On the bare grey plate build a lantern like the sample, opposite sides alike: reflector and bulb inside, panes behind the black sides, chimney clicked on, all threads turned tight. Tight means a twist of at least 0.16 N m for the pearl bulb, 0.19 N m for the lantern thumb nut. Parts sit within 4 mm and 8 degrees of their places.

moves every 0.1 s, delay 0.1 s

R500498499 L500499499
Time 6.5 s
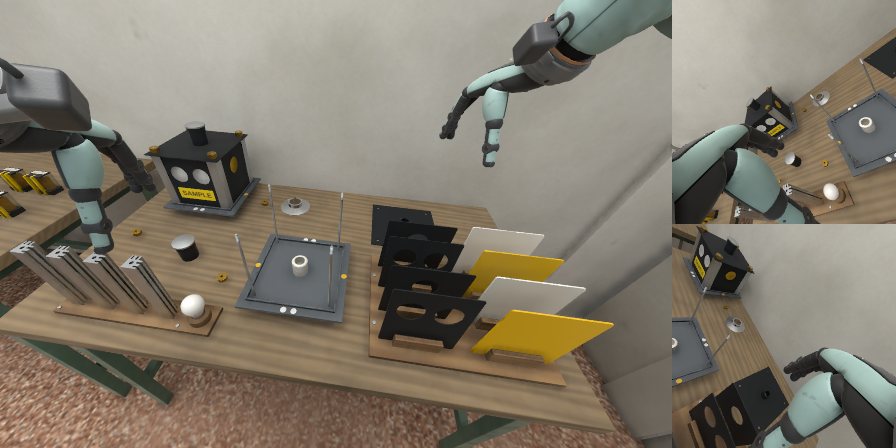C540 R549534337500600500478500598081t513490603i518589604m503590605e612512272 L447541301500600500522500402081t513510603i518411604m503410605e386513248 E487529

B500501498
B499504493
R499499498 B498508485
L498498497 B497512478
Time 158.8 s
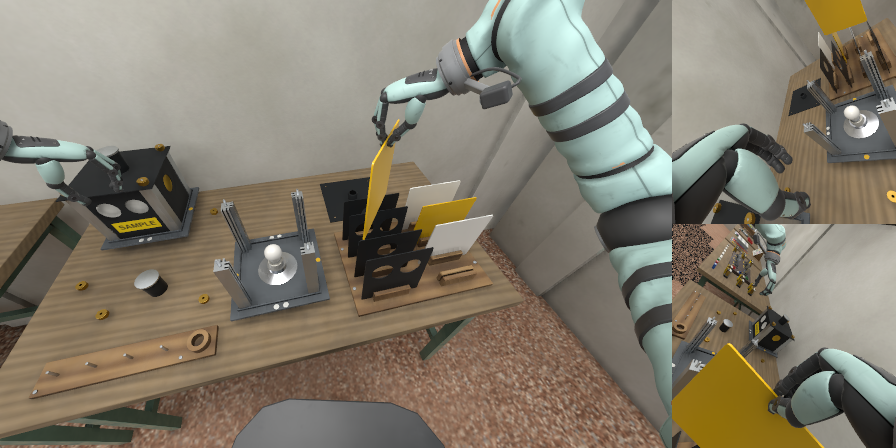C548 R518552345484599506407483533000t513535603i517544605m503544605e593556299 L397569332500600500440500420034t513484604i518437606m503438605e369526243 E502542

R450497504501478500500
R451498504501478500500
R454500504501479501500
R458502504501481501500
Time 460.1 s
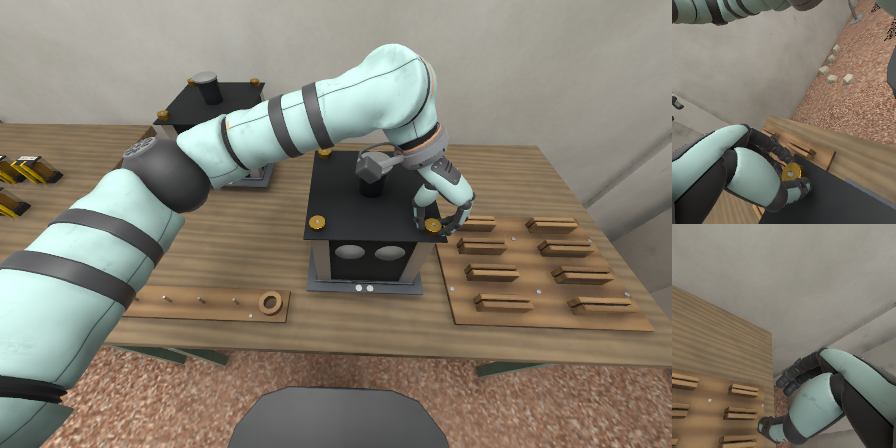C553 R606546313500600500560500580036t512515604i517564605m504564605e628523231 L537577307500600499409501541015t522475604i521445606m503451604e447552306 E502542

L499498496501483501500t496507500i499494499m500489500
L499499497500466501500t495506501i498495500m501488501
L498499499500458500500t494504501
L498499499500457499500t495497500i498503500m501501501e491479500
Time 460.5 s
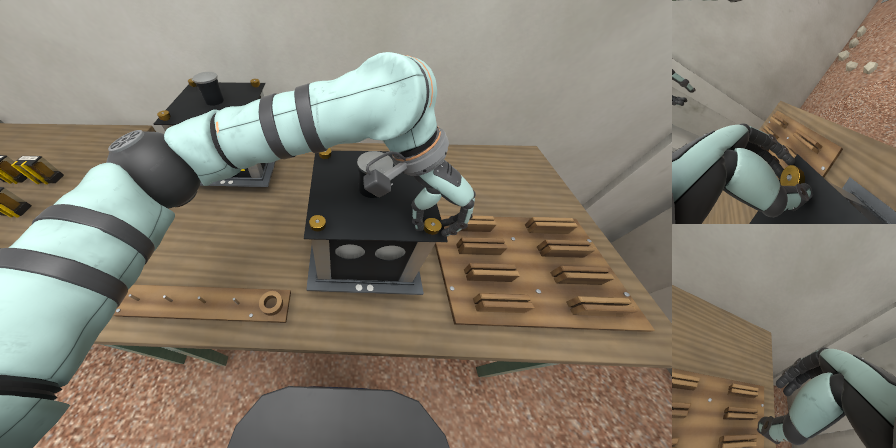C553 R606545313500600500560500580036t512515604i517564605m504564605e628523231 L537577306499600500401499516028t518481604i520440605m503441604e443549307 E502542

L499499499500457500500t497494500i499505500m500504501
L500499499500460500500t498494500i499505500
L500498499500475499500t499495500i500505500m500505500
Lt500501500i500505500m500506500
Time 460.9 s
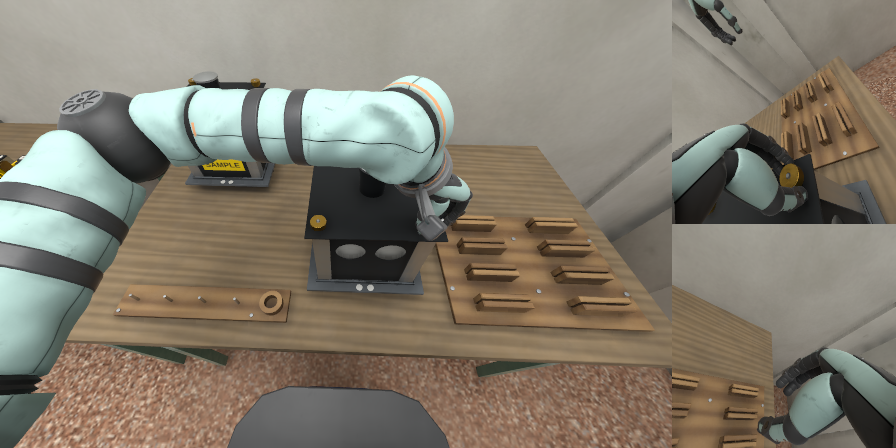C553 R606546313500600500560500580036t512515604i517564605m504564605e628523231 L537577307499600500408499461024t513478604i518442605m503441605e443537307 E502542

Li500505500
L498498500500500500500i500501500m500505500
Lt501494499i500504499m500502499
L498498499500501500500t501483495i499511496m500504497
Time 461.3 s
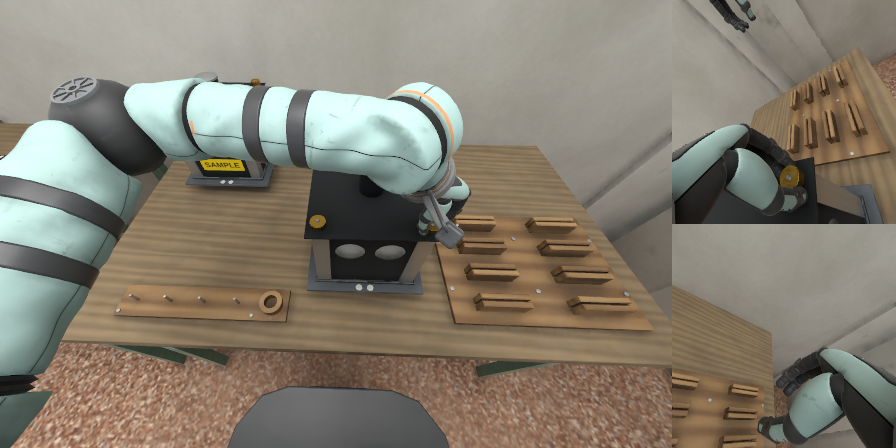C553 R606546313500600500560500580036t512515604i517564605m504564605e628523232 L537577307500600500415500448020t513479605i518446606m503446606e443536306 E502542

L498499499500508500500t502474491i499517494m501507496
L498498499500515500500t502478492i499516494
L499498499500522500500t502476491i499517493m501508497
L499498499500528500500i499518493m500509497
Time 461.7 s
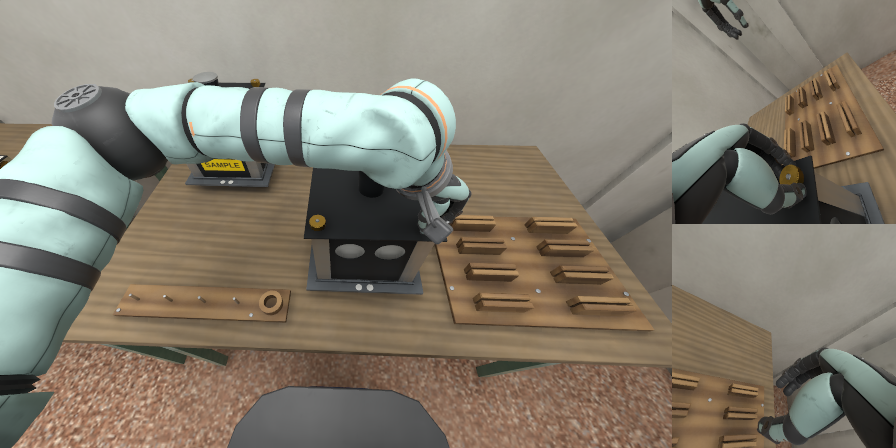C553 R606546313500600500560500580036t512515604i517564605m504564605e628523232 L537577307500600500411500455016t514475604i518447605m503447605e441538307 E502542

L499498498500528500500t498476490m500507497
L499498498500526499500i498519492
L499498498500524499500
L499498498501522500500t492477491
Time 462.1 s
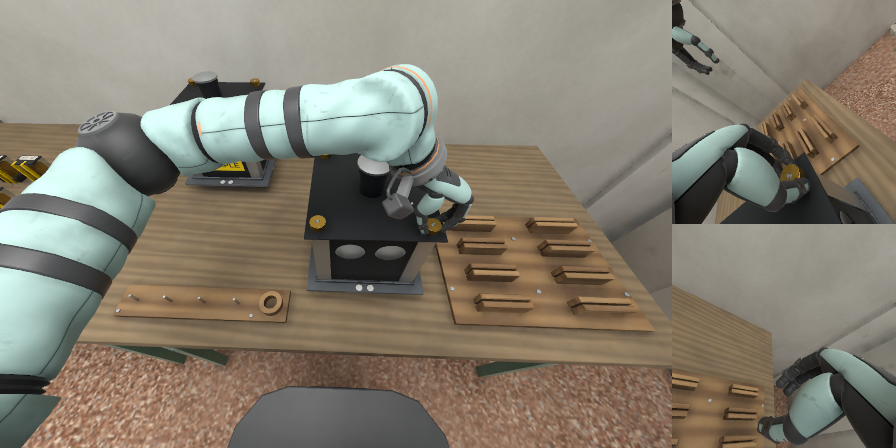C553 R606546313500600500560500580036t512515604i517564605m504564605e628523231 L537577306500600499400500497014t520474604i518446606m503450604e441545307 E502542

L499498498501521500500
L499498497500520500500t491477491i502521492m501504499
L499498497500518500500
L499498496500516500500t490477490m501502499
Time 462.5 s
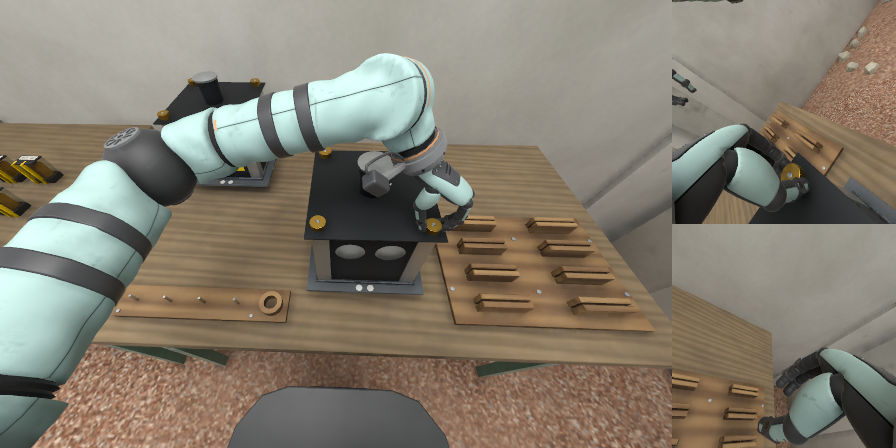C553 R606546313500600500560500580036t512515604i517564605m504564605e628523231 L537577307500600500404500527013t520474604i515445605m503451604e444549307 E502542

L498498497500510500500
Lt488477490i497519492
hold
hold
